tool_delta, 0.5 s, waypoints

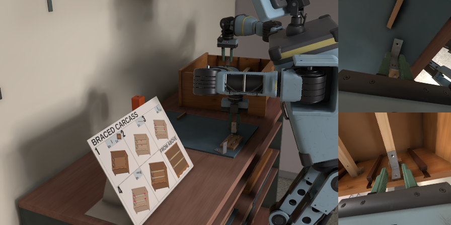R 326 572 2309, 1 100 2, -91 0 41, 34. L 265 697 1612, -1 100 0, 97 1 -24, 19. Base. Camera 750, -1 36 93, 100 2 0

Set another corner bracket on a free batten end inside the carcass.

R586491456501501521500 L435428421500500500481 B500500500
